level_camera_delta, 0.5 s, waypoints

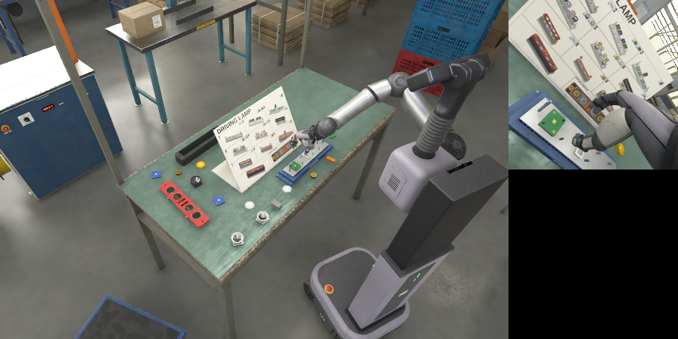R 211 993 1040, 0 100 1, -70 0 71, 51, tips 13 8 105, 20 71 106, 5 71 105, -8 34 55. Base. Camera 1915, 1 74 68, 100 -1 0

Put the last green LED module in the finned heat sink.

R628495652499518500501t500499500i500501500m500501500r500500500 B500500500
